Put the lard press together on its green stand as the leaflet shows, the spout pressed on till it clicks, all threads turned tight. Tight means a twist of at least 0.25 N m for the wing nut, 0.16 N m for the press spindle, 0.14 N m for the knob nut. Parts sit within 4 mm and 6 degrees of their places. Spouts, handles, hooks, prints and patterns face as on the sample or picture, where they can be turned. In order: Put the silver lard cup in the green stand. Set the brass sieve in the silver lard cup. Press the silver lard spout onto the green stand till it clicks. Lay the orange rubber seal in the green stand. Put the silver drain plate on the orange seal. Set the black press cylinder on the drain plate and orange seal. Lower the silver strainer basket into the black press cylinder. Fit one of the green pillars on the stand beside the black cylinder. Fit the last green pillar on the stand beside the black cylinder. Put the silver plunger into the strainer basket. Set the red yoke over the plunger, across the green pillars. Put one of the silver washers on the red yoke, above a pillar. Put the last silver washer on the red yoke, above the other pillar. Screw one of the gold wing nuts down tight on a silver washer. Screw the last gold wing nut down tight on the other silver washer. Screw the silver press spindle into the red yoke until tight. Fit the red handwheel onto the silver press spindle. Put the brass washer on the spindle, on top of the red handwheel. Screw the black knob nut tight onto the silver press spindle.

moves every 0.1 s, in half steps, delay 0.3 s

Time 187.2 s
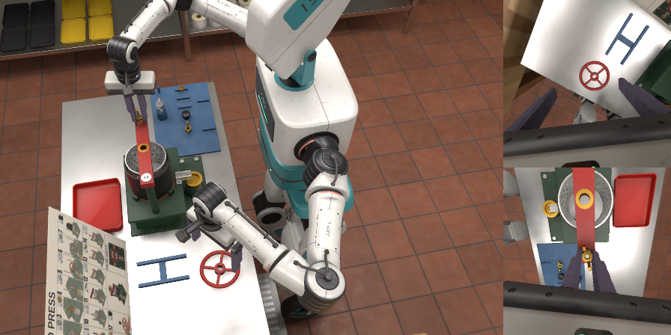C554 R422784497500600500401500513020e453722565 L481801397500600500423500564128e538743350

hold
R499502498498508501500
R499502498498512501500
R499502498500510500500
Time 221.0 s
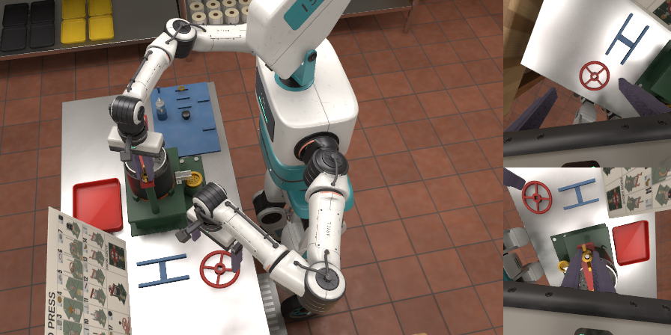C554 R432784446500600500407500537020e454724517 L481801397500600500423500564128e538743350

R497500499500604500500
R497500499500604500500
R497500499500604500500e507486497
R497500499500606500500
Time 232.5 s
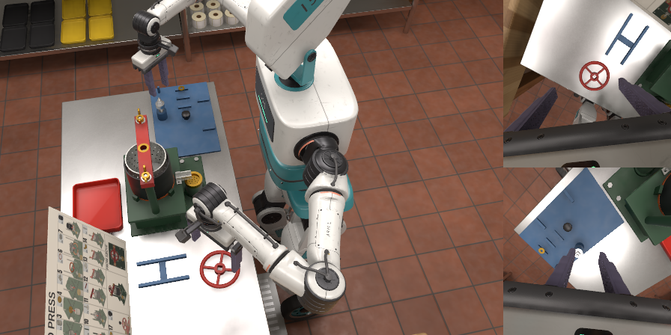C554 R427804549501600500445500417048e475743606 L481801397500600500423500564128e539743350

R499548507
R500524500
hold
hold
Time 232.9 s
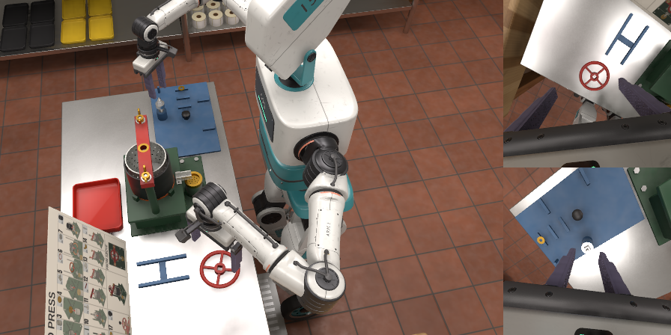C554 R424818556501600500451500413048e478747608 L481801397500600500423500564128e538743350

hold
hold
R497518499500498500500
R497536499
R499554498500498500500
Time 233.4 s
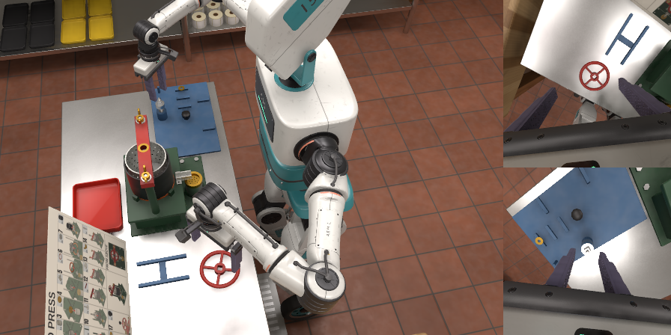C554 R424819556500600500451500413048e478747608 L481801397500600500423500564128e538743350

R497562499
R498554501
R500536500
R502518499
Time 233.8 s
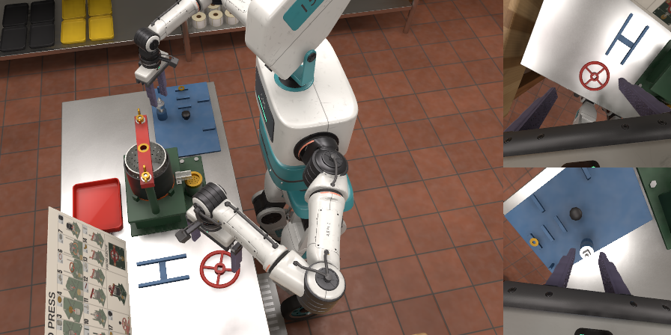C554 R424830556500600500452500412048e477750607 L481801397500600500423500564128e538743350

hold
hold
R500500500500500500474
hold
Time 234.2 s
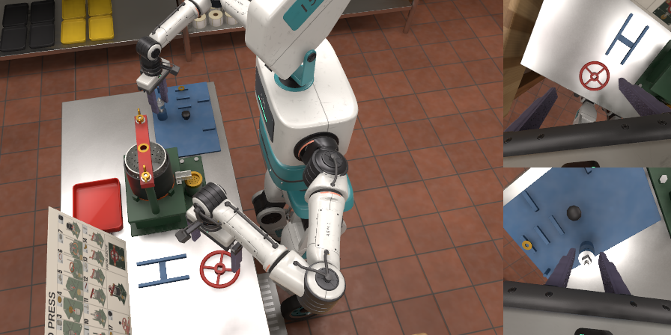C554 R424835556500600500452500412048e476751607 L481801397500600500423500564128e538743350

hold
hold
hold
hold
hold
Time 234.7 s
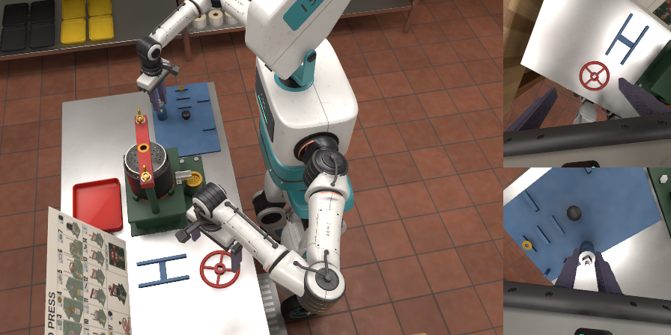C554 R424835556500600500452500412031e476751607 L481801397500600500423500564128e538743350

hold
R500480500
R500458500
R499428498e504478505
R500406496e504470500
R503398488
R510400478
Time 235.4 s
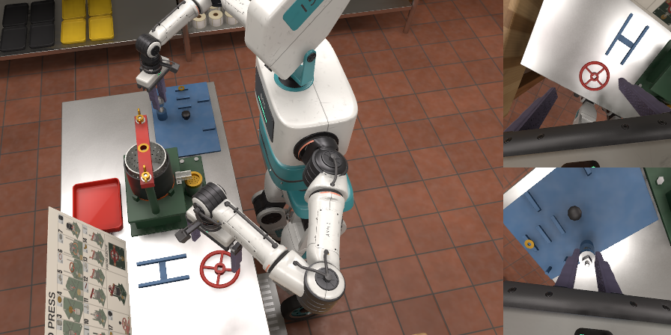C554 R424829556500600500452500412031e477749608 L481801397500600500423500564128e538742350

R516404462
R521412447
R528424433
R532436423e465466465
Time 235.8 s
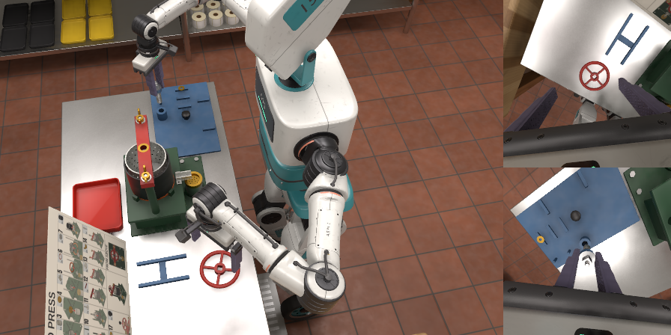C554 R425807552500600500452500412031e476743606 L481801397500600500423500564128e538743350

R533448416e462464458
R533456411
R530458408
R525458406
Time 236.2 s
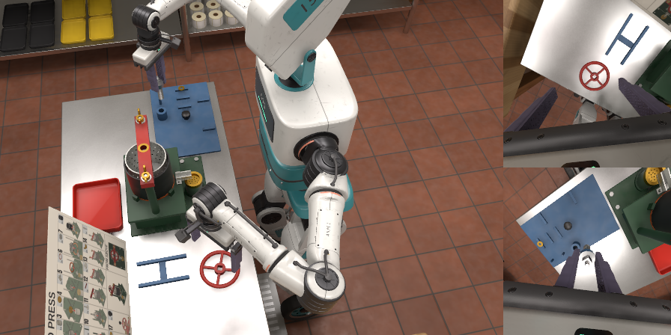C554 R431791537500600500452500412031e468736599 L481801397500600500423500564128e538742350

R516456406
R507456405e465458419
R498454405
R487454405
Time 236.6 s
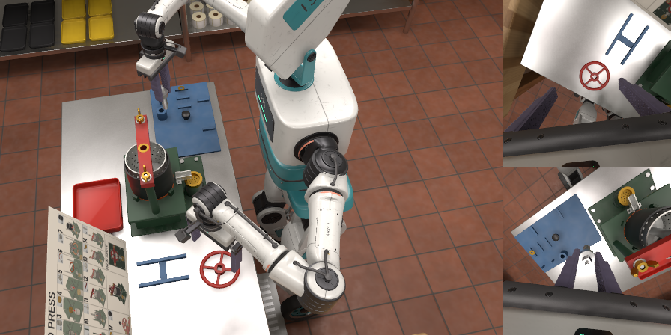C554 R437782517500600500452500412031e458730584 L481801397500600500423500564128e538743350

R477454407
R470454411
R468454411
R468458416e502472405
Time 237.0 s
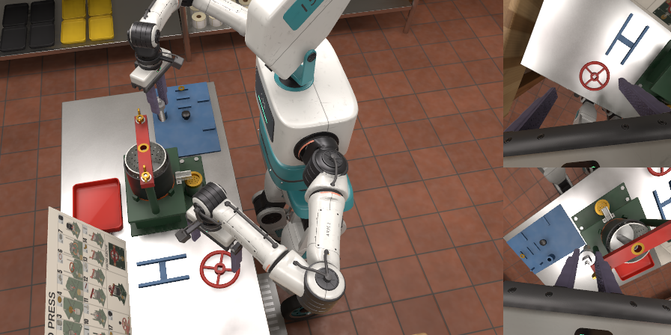C554 R436772496501600500452501412031e452722564 L481801397500600500423500564128e538743350

R471474430e506480423
R478494449
R486516473
R494530492
